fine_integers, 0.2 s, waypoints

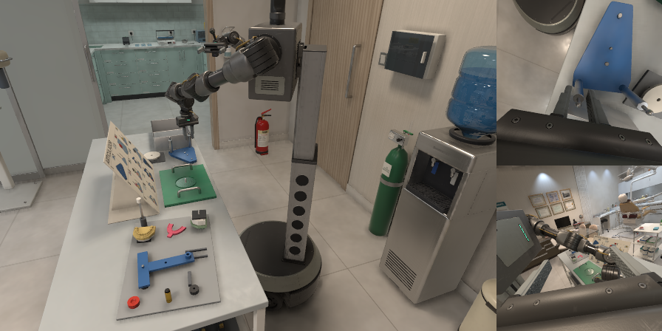R 433 -244 514, -2 100 -7, 100 2 -2, 110. L 526 -78 85, 0 0 -100, 74 67 0, 28. Base. Camera -125 1345 749, 19 -85 -48, -98 -22 0
43336,-24359,51406,-12615,-12554,-11458,11000,52552,-7811,8550,-12780,-28668,26,2838,0,0,0

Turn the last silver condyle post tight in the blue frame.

43340,-24367,51402,-12616,-12556,-11458,11000,52573,-7816,8555,-12821,-28655,27,2838,5,1,-3
